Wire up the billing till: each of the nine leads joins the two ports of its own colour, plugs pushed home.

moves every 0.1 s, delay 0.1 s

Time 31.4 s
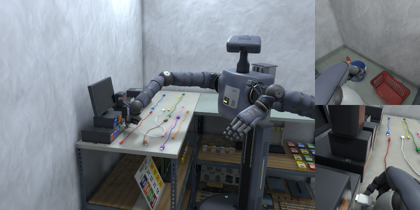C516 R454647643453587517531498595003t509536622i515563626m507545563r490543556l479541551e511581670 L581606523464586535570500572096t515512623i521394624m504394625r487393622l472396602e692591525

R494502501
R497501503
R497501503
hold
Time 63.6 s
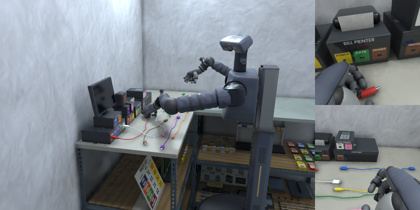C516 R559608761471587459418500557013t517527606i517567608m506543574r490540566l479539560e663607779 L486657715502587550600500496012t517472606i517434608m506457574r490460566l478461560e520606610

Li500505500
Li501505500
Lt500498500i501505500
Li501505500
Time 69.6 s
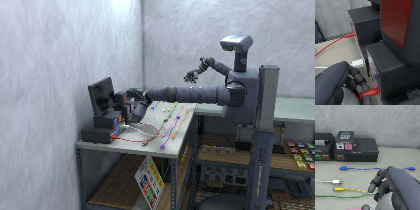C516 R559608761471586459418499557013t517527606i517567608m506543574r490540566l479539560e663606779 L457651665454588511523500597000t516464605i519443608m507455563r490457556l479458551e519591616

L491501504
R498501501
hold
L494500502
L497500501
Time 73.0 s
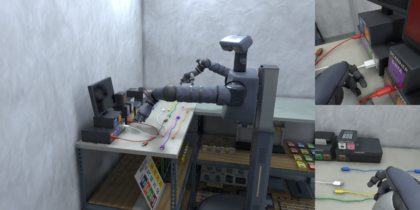C516 R552612761473586457415500553049t515502625i515587625m506543574r490540566l479539560e660603781 L467646663451586513526500596015t517474606i517432608m507456574r490460566l479461560e517588609

R471515501500495501500t500513500i500487500 L532476473500516499500
R472515501501495500500t500512500i500488500 L528476469500518500500
R471516502500495500500t500511500i500495500 L519476463500518500500
R470516502500495501500t500509500i500496500 L511477458500518499500
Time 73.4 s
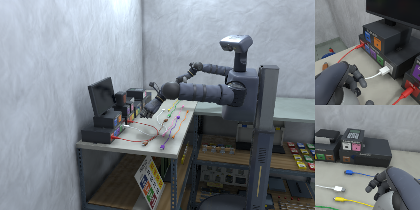C516 R539619762477587456411500546028t515516625i515573625m506543574r490540566l479539560e652593786 L480635651456586525550500586015t517474606i517432608m507456574r490460566l479461560e518579587

R470515501500495501500t500503499i500494499m500500499l500500499 L506477454500518499500
R471515501500494500500t501515496i502479495m500500497r500500498l500501498 L505477453500518500500
R471515501500494500500t500503499i500496499m500501500r499500500l501500500e469487504 L508478454500518500500
R471515502501495501500t501515497i502488497m500500499r500500498l501500499e469491502 L513480455500518499500
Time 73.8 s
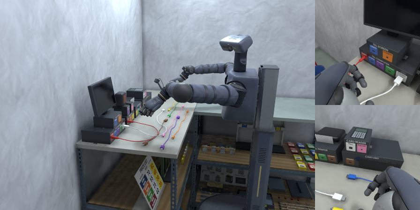C516 R526626763481586453407500538010t515527623i516561623m506543572r490540565l478539558e639583788 L483625631465586536572500569015t517474606i517432608m507456574r490460566l479461560e529574557

R471516502500495501500t500495502i499511503m500500502r500500501l500500501e468490500 L519483457499518499500
R471515502500495500500i499509502 L524484458500518500500
R471515502501495500500t499491502l500500501 L526485458500518500500
R471514502500495501500 L527485457500518500500
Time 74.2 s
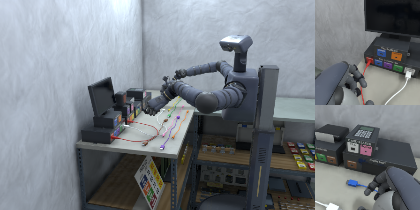C516 R513633763485586452404500530015t516526624i515568625m506543574r490540566l478539559e624579788 L493617613477587544588500547015t517474606i517432608m507456574r490460566l479461560e552579531

R471512503500495501500 L527486458500519500500
R471509504500496500500 L527486459500519500500
R472505506500496500500 L527485459500518500500
R476501506501496500500 L525487463500517500500
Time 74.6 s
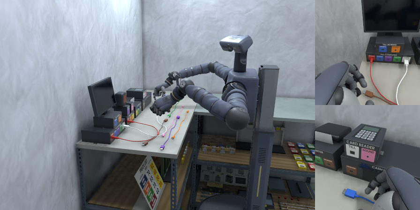C516 R498638765489586451402500521019t515523624i515570625m506543574r490540566l479539559e606581785 L507609592491586550598500517015t517474606i517432608m507456574r490460566l479461560e588595516

R487500503e488509497 L515493479499510500500
R496500501500500501500e498506500 L504498494e503505501
L500500500500501499500
R500500501500500500500
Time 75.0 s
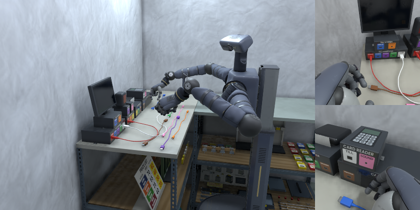C516 R495638766490586451402499519019t515523624i515570625m506543574r490540566l479539559e602584784 L511608587495587550600501508015t517474606i517432608m507456574r490460566l479461560e594598516

hold
hold
hold
hold
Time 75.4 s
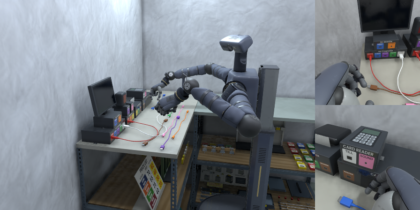C516 R495638766490587451402499519019t515523624i515570625m506543574r490540566l479539559e602583784 L511608586496586550600500508015t517474606i517432608m507456574r490460566l479461560e594599516

R501501501 L500500501
hold
hold
R499501498
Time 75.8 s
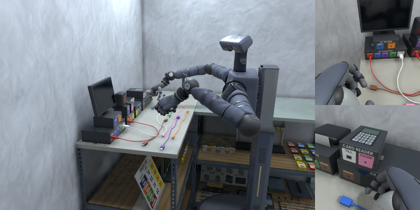C516 R495638766490587451402499519019t515523624i515570625m506543574r490540566l479539559e602584784 L511608587496586550600500508015t517474606i517432608m507456574r490460566l479461560e594599516

R496510489500501500500
R492519480500503500500
R492524478
R493524480500502500500
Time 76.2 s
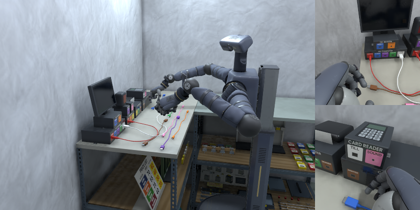C516 R492644760489587451402499522019t515523624i515570625m506543574r490540566l479539559e600584784 L511608587496586550600500508015t517474606i517432608m507456574r490460566l479461560e594599516

R496521488
R499515494
R500508499
hold
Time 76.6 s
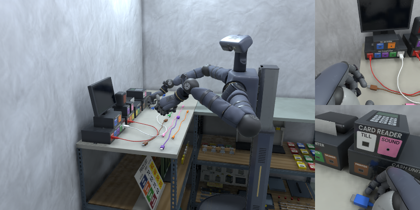C516 R491652755488587451403500523019t515523624i515570625m506543574r490540566l479539559e596586782 L511608587496586550600500508015t517474606i517432608m507456574r490460566l479461560e594599516

hold
hold
R500501500
hold
R500501500
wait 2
Rt500505500i500495500
hold
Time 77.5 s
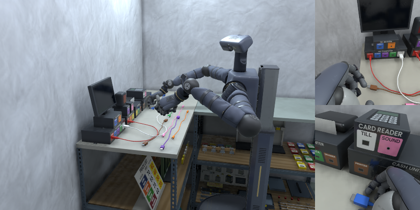C516 R491652755488587451403500523018t515523624i515569625m506543574r490540566l479539559e596587782 L511608587496586550600500508015t517474606i517432608m507456574r490460566l479461560e594599516

hold
R500501500t499504500i500495500 L500500500
Rt499504500i500495500
Rt499504500i500495500
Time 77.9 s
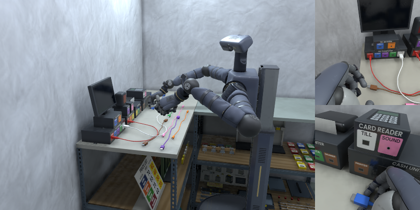C516 R491652755488587451403500523012t516527624i515564625m506543574r490540566l479539559e596587782 L511608587496586550600500508015t517474606i517432608m507456574r490460566l479461560e594599516

Rt499505500i500495500
Rt499505500i501495500
Rt499504499i500497499
Rt500509497i502492497m500500498r500500498l500500499
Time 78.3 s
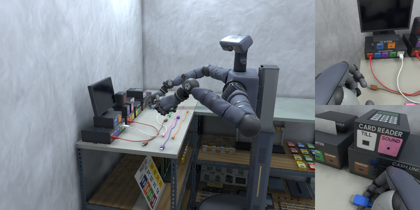C516 R491652755488587451403500523008t516529625i516560626m506543574r490540566l479539559e596587782 L511608587496586550600500508015t517474606i517432608m507456574r490460566l479461560e594599516

Rt500514495i502487495m500500497r500500497l501500497
Rt500515495i502486495
R500498500t500515495m500500497r500500497l501501497
R500493500t500510497i502490497m500500497r500500497l501500497
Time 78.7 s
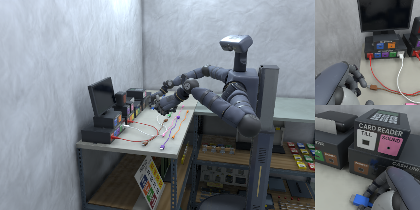C516 R491652755488587451403500523006t516531624i516559625m507544572r490540563l479539557e596587782 L511608587496586550600500508015t517474606i517432608m507456574r490460566l479461560e594599516

R508487497t500506499i501494499m500500497
R522481491i501494498m500500497r500500497l500500498
R532478486m500500497e527479508
R535478483t501508498i501493497m500500497r500501498l500501499e531483508
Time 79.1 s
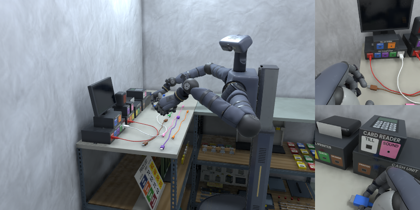C516 R497646753488587451403499523007t515530624i516560626m507544568r491540560l479539554e601583784 L511608587496586550600500508015t517474606i517432608m507456574r490460566l479461560e594599516

R534480481t501510497i501492497m500500497l500501499e533496508
R531483480t501511497i501490497r499501498l500501499
R528484480t502512497i502489497m500501498l500501498
R526484479500499500500t501513496i502487496m500501498r499501498
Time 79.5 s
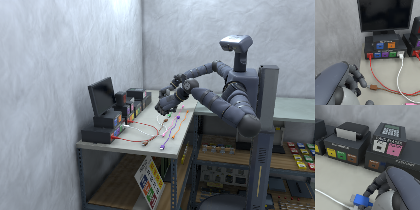C516 R513637743487587452403499523006t516531624i516560625m507544564r490541558l479541552e617579788 L511608587496586550600500508015t517474606i517432608m507456574r490460566l479461560e594599516

R520488483t501514496i502485495l500501499
R509495492t501510498i501490497r500501499l500501499
Rt501508498i501491497r500502499
Rt501506498i501494498r500501500
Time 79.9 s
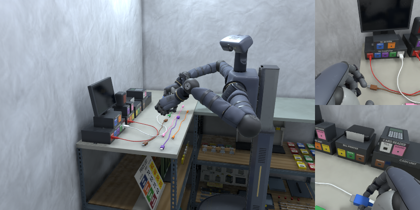C516 R519634739488587452403499523007t516531625i516560625m507545563r490542556l478542551e622579788 L511608587496586550600500508015t517474606i517432608m507456574r490460566l479461560e594599516

Rm500500501l501499501
Rr500500501
Rm500500502r500500501
B500500504
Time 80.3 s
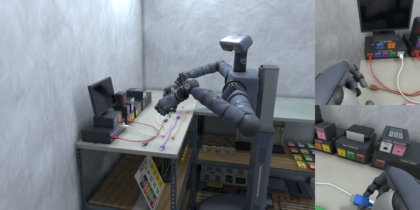C516 R519634739488587451403499523007t516530624i516560625m507545564r490543557l479541552e622579788 L511608587496586550600500508015t517474606i517432608m507456574r490460566l479461560e594599516

B500500513
B500500523
B500500532
L501500498 B500500541
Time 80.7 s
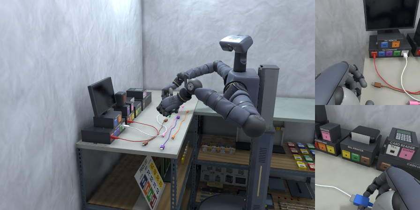C516 R513634732491587451401499516007t516530624i516560625m507545565r490543557l479541552e613579787 L515608579493586550599500514015t517474606i517432608m507456574r490460566l479461560e602599514

R500500499 B500500549
B500500555
R500500499 B500500561
B500500567
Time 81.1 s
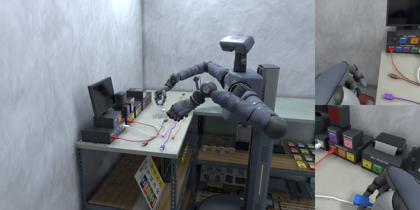C516 R502634714498587450400499502007t516530624i516560625m507545565r490543557l479541552e596579784 L526608563486586548596500528015t517474606i517432608m507456574r490460566l479461560e619599511

R500499499 L500500499 B500500572
B500500575
B500500577
L501500500 B500500579
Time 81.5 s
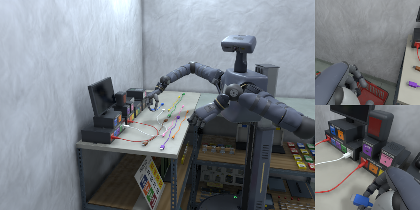C516 R490634683509587451402499480007t516530624i516560625m507545565r490543557l479541552e567579773 L548608542475586544587500549015t517474606i517432608m507456574r490460566l479461560e649599512

R500500500 B500500580
B500500579
B500500577
B500500574
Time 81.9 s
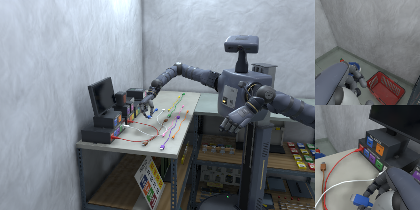C516 R486634643522587455411499454007t516530624i516560625m507545565r490543557l479541552e532579748 L580608523464586536570500571015t517474606i517432608m507456574r490460566l479461560e689599524

B500500570
B500500565
B500500559
R500500501 B500500552
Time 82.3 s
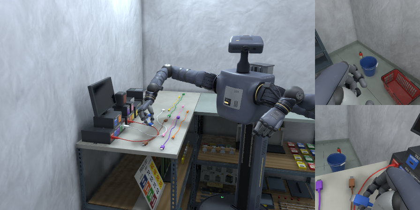C516 R489634617530587460421499438007t516530624i516560625m507545565r490543557l479541552e517579731 L603608516458586528556500583015t517474606i517432608m507456574r490460566l479461560e708599535

B500500545
L499500501 B500500537
B500500528
R499500501 L499500500 B500500519
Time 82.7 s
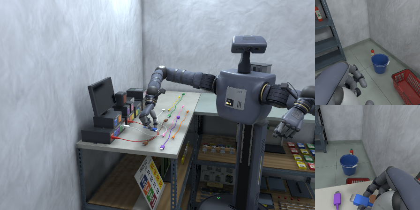C516 R495634599535587464430499429007t516530624i516560625m507545565r490543557l479541552e507579714 L621608513455586523545500589015t517474606i517432608m507456574r490460566l479461560e723599547

B500500510
R499500502 L499499500
hold
L499500501
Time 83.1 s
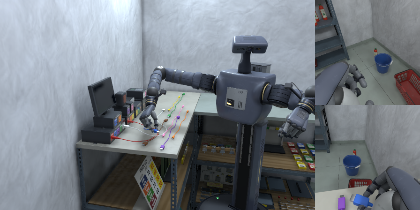C516 R495634596536587465432499427007t516530624i516560625m507545565r490543557l479541552e504579709 L624608513454586521543500591015t517474606i517432608m507456574r490460566l479461560e727599550

hold
hold
hold
R497501502500508500500
R493502504500516500500
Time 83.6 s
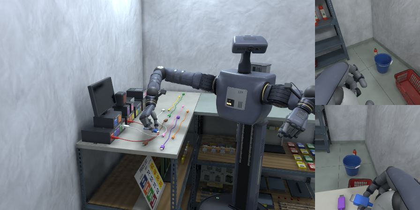C516 R495634596535587465431499428007t516530624i516560625m507545565r490543557l479541552e505579710 L624608513454586522543500590015t517474606i517432608m507456574r490460566l479461560e726599550

R493502505500518500500
R493502504500518500500
R492502504500519500500
R492502504500519500500
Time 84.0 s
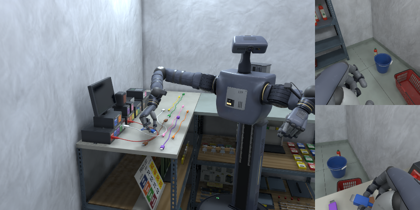C516 R492635597526587457416499447007t516530624i516560625m507545565r490543557l479541552e505580711 L624608513454586522543500590015t517474606i517432608m507456574r490460566l479461560e726599550

R492502503500519501500
R493502503500518500500
R493502503500518500500
R493502504500519500500
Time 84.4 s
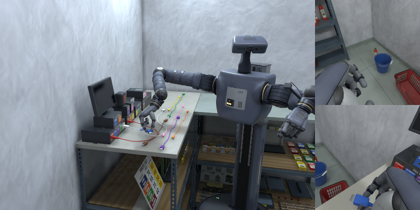C516 R488636599512587452404499473007t516530624i516560625m507545565r490543557l479541552e504581709 L624608513454586522543500590015t517474606i517432608m507456574r490460566l479461560e726599550

R493502504500519500500e495494486
R493503503500518500500e494493483
R493502502500518500500e494496481
R493502503500518500500
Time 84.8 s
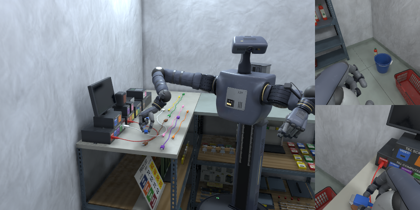C516 R484637600498586450400498501007t516530624i516560625m507545565r490543557l479541552e502579703 L624608513454586522543500590015t517474606i517432608m507456574r490460566l479461560e726599550

R492503504501518500500
R492502503501518500500
R493502502500519500500
R493502502500519500500
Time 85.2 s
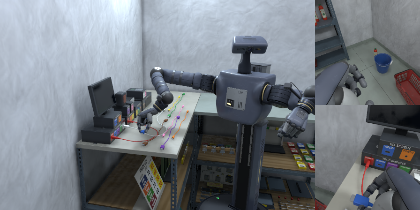C516 R480638602484587453404498529007t516530624i516560625m507545565r490543557l479541552e499578694 L624608513454586521543500590015t517474606i517432608m507456574r490460566l479461560e726599550

R493503502501518500500
R493503503501518500500
R492502503500518500500
R492502502500518500500
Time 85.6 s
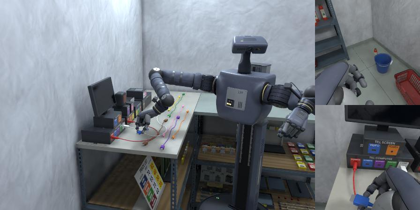C516 R476639603470587460418498558007t516530624i516560625m507545565r490543557l479541552e497579682 L624608513454586521543500590015t517474606i517432608m507456574r490460566l479461560e726599550

R492502502501518500500t502506499i501493498r500500501l500500501
R492502502501518500500
R492502502500518500500
R493503502500519500500
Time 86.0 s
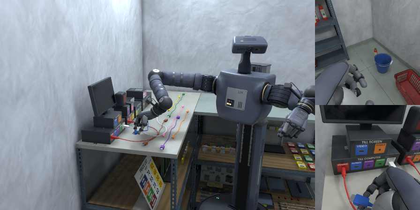C516 R472640604461587469435498576007t517530624i516560625m507545565r490542558l478541553e497579675 L624608513454586521543500590015t517474606i517432608m507456574r490460566l479461560e726599550

R492502502500519500500e501498479
R492502502501518500500e502493479
R492502502501518500500e503493479
R492503502500518500500e504493478
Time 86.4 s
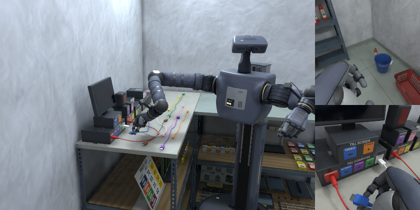C516 R469641606454587482459498591007t517530624i516560625m507545565r490542558l478541553e497579666 L624608513454586521543500590015t517474606i517432608m507456574r490460566l479461560e727598550

R491503501500518500500e505492478
R492503501500518500500e505494478
R492503501500518500500t500507498e504501481
R491504501500518500500e504506481
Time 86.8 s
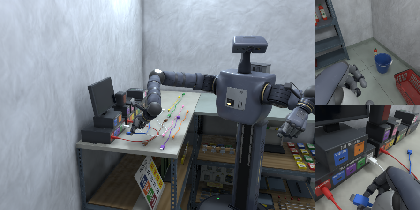C516 R465642607451587495486497599007t517530624i516560625m507545565r490542558l478541553e499576657 L624608513454586521543500590015t517474606i517432608m507456574r490460566l479461560e727599550

R491505501500518500500e504509481
R490505501500518500500e504512483
R487505501500518500500
R483506503500516500500
